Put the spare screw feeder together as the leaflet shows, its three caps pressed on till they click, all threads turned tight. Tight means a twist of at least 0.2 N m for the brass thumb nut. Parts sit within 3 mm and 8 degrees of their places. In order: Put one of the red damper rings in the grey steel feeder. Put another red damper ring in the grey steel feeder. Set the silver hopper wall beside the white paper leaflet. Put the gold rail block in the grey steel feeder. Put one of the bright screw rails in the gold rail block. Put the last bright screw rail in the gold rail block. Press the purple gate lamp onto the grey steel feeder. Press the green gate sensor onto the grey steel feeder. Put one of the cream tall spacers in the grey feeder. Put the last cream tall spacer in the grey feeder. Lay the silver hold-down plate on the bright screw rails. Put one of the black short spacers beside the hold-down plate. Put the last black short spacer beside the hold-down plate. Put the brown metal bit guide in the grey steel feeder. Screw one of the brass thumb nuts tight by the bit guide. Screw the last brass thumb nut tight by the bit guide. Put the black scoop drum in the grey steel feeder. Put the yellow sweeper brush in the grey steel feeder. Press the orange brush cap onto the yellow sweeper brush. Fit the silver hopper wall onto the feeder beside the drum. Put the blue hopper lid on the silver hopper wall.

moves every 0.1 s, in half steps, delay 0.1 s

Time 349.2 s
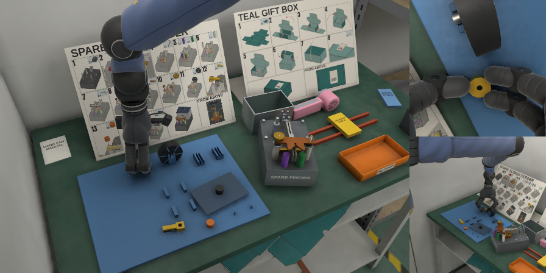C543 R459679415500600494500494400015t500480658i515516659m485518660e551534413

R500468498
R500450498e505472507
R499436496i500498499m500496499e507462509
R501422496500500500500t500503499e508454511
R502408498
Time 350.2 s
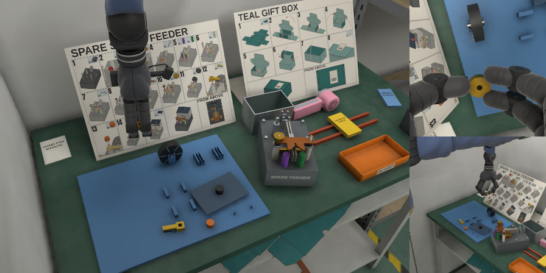C543 R464643414499600496524496403014t500480658i515515660m485517660e563507421

R555460493500442502500e540448513
R564470493502442502500e544458512
R566478493502442500500
R568484493500442500500
R567488491500444500500
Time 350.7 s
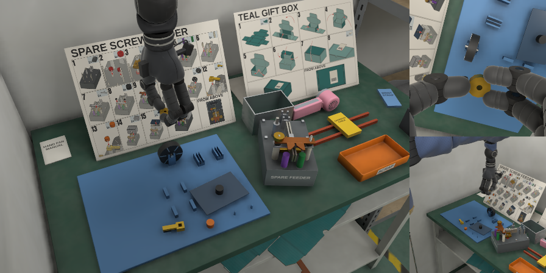C543 R481634413500600498572499431014t500480658i515515660m485517660e577494425

R569492491502444500500
R570496493502442500500e545474506
R569498491502442498500e552498509
R567496491502444500500e564514512
R568498493502444500500e572524512
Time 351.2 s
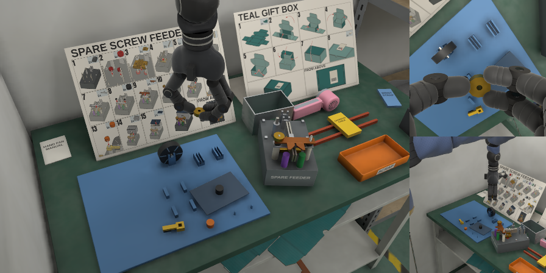C543 R500633411500600500598500480014t500480658i515515660m485517660e593491427

R568498493502444498500e570528511
R567498491502444498500e568518507
R567498491502442498500e569524505
R567496491502442498500e571524503
R567496491502442498500e569504501
